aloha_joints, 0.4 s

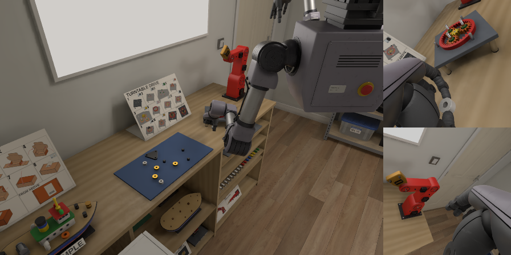R joints 78 -23 73 161 115 -173, 622 38 644, 0 0 -100, 100 0 0, 96, tips 15 -12 123, 26 105 124, 5 106 125, -16 106 122, -40 102 103. L joints -12 13 103 3 -55 17, 422 360 84, 1 0 -100, -98 -19 -1, 7, tips 15 -30 108, 22 -60 110, 5 -44 66, -12 -41 58, -27 -38 54. Torso joints 762. Base. Camera -810 491 891, 84 -1 -54, -1 -100 0
[-0.202, 0.233, 1.798, 0.051, -0.956, 0.296, 0.08, 0.015, -0.030, 0.108, 0.022, -0.060, 0.110, 0.005, -0.044, 0.066, -0.012, -0.041, 0.058, -0.027, -0.038, 0.054, 1.361, -0.407, 1.268, 2.806, 2.003, -3.011, 1.00, 0.015, -0.012, 0.123, 0.026, 0.105, 0.124, 0.005, 0.106, 0.125, -0.016, 0.106, 0.122, -0.040, 0.102, 0.103, 0.762, 0.000, 0.000, 0.000]

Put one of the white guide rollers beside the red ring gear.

[0.155, 0.202, 1.526, 0.053, -1.031, 0.230, 0.00, 0.017, -0.036, 0.106, 0.021, -0.055, 0.107, 0.005, -0.045, 0.063, -0.012, -0.042, 0.056, -0.027, -0.039, 0.051, 1.362, -0.407, 1.266, 2.807, 2.003, -3.010, 1.00, 0.015, -0.012, 0.123, 0.026, 0.105, 0.124, 0.005, 0.106, 0.125, -0.016, 0.106, 0.122, -0.040, 0.102, 0.103, 0.762, 0.000, 0.000, 0.000]
